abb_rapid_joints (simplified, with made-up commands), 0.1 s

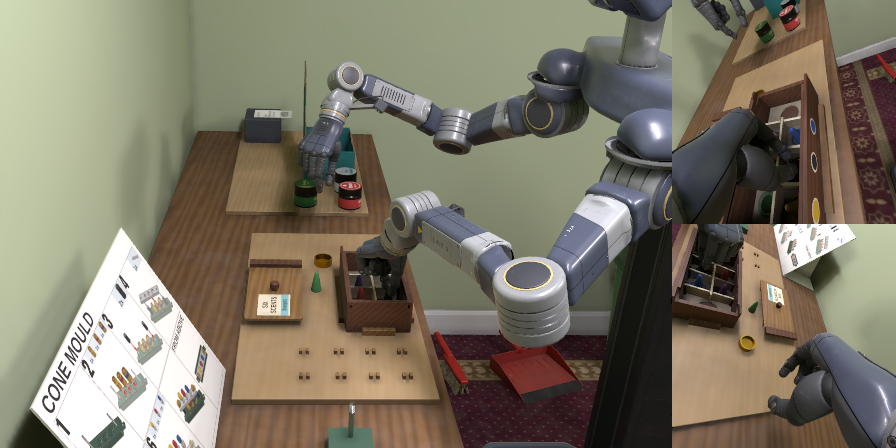R joints 54 68 -56 74 86 -89 -48, 541 -289 148, 0 1 -100, 50 87 0, 15, tips 15 25 125, 15 68 126, 6 44 74, -10 40 66, -22 39 59. L joints 39 74 -95 103 78 -51 0, 426 8 61, -7 -5 -100, -43 90 -1, 0, tips 16 -36 125, 16 -56 126, 7 -44 66, -10 -41 59, -22 -41 54. Torso joints 510. Base. Camera 602 1225 755, -5 -91 -42, -100 4 4
T_ROB_R: MoveAbsJ [54.1,67.8,-55.9,74.3,86.0,-89.4,-48.0], v10, fine, tool0;
T_ROB_R: g_MoveTo 15.4;
T_ROB_R: Set_thumb [15.0,25.4,124.6];
T_ROB_R: Set_index [15.4,67.8,125.9];
T_ROB_R: Set_middle [5.9,43.8,74.4];
T_ROB_R: Set_ring [-9.7,40.2,65.9];
T_ROB_R: Set_little [-21.7,39.2,59.4];
T_ROB_L: MoveAbsJ [38.9,73.8,-95.4,102.5,78.1,-50.7,-0.3], v10, fine, tool0;
T_ROB_L: g_MoveTo 0.0;
T_ROB_L: Set_thumb [15.6,-36.1,125.1];
T_ROB_L: Set_index [15.9,-55.8,126.3];
T_ROB_L: Set_middle [6.6,-44.4,66.2];
T_ROB_L: Set_ring [-10.0,-41.4,59.5];
T_ROB_L: Set_little [-21.5,-40.7,53.7];
Set_torso [510.1];
Set_base [0.0,0.0,0.0];

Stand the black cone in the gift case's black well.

T_ROB_R: g_MoveTo 15.6;
T_ROB_R: Set_thumb [15.1,25.1,124.6];
T_ROB_R: Set_index [15.2,68.1,125.9];
T_ROB_R: Set_middle [5.8,43.7,74.4];
T_ROB_R: Set_little [-21.2,39.4,59.7];
T_ROB_L: MoveAbsJ [39.0,73.3,-95.8,102.2,77.7,-50.3,-0.6], v30, fine, tool0;
T_ROB_L: Set_thumb [17.3,-44.4,122.9];
T_ROB_L: Set_index [17.1,-48.1,123.8];
T_ROB_L: Set_middle [6.5,-44.4,66.9];
T_ROB_L: Set_ring [-10.2,-41.1,59.9];
T_ROB_L: Set_little [-21.1,-39.9,54.2];
Set_base [-0.1,-0.1,0.0];
